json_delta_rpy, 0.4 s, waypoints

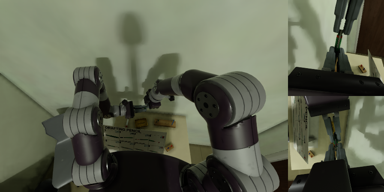R 404 34 420, 21 27 -94, 91 29 29, 10. L 414 60 362, 35 -91 -22, -92 -29 -26, 12. Base. Camera 18 11 979, 63 8 -78, 13 -99 0

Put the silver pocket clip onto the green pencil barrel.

{"right": {"position": {"x": -0.7, "y": -1.7, "z": 3.2}, "rotation": {"roll": 0.0, "pitch": 0.1, "yaw": 0.0}, "grip": 0.09}, "left": {"position": {"x": -0.5, "y": -0.5, "z": 1.0}, "rotation": {"roll": -0.2, "pitch": -0.1, "yaw": -0.1}, "grip": 0.00}, "base": {"forward": -0.1, "left": 0.0, "turn_left": 0.0}}
